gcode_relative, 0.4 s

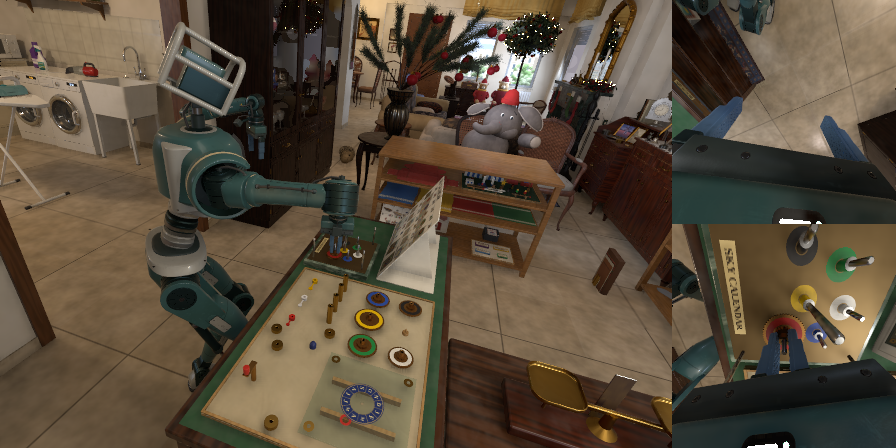R 420 -194 53, 1 1 -100, 87 -49 0, 13. L 300 360 242, -1 0 -100, -9 100 0, 110. Base. Camera -107 -1097 714, 44 76 -47, 89 -46 9

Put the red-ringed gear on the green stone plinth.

T1 G91 G1 X0.0 Y0.0 Z0.0 A0.0 B0.0 C0.0 S34.1
